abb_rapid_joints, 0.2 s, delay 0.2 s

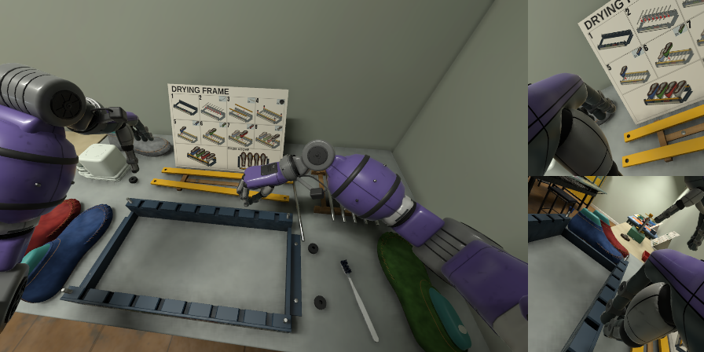R joints 55 34 -43 101 87 -60 -48, 445 -8 116, 2 34 -94, 10 93 34, 0, tips 15 42 124, 23 51 126, 6 51 125, -10 41 62. L joints 62 37 -18 108 36 -96 25, 552 249 230, 0 0 -100, -100 0 0, 96, tips 15 12 123, 21 -106 124, 4 -106 125, -12 -107 122. Torso joints 466. Base. Head -7 49. Camera 147 -11 551, 66 -9 -75, -13 -99 0
T_ROB_R: MoveAbsJ [55.2,34.0,-43.0,100.9,87.4,-60.4,-47.7], vmax, fine, tool0;
T_ROB_R: g_MoveTo 0.0;
T_ROB_R: Set_thumb [15.1,42.0,124.2];
T_ROB_R: Set_index [23.4,50.9,125.6];
T_ROB_R: Set_middle [6.2,50.7,124.9];
T_ROB_R: Set_ring [-9.9,40.7,62.0];
T_ROB_L: MoveAbsJ [61.6,36.9,-18.3,107.9,36.0,-96.3,25.2], vmax, fine, tool0;
T_ROB_L: g_MoveTo 96.0;
T_ROB_L: Set_thumb [15.1,12.0,123.1];
T_ROB_L: Set_index [21.1,-105.7,124.2];
T_ROB_L: Set_middle [4.0,-106.2,125.3];
T_ROB_L: Set_ring [-12.5,-106.9,121.5];
Set_torso [466.2];
Set_base [0.0,0.0,0.0];
Set_head [-7.4,48.6];

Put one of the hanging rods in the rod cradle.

T_ROB_R: MoveAbsJ [55.2,34.0,-43.1,100.9,87.4,-60.3,-47.6], vmax, fine, tool0;
T_ROB_R: g_MoveTo 26.9;
T_ROB_R: Set_thumb [14.6,10.4,127.3];
T_ROB_R: Set_index [21.3,89.1,128.1];
T_ROB_R: Set_middle [5.5,38.4,93.0];
T_ROB_R: Set_ring [-9.9,40.4,63.1];
Set_base [-0.1,0.2,0.0];
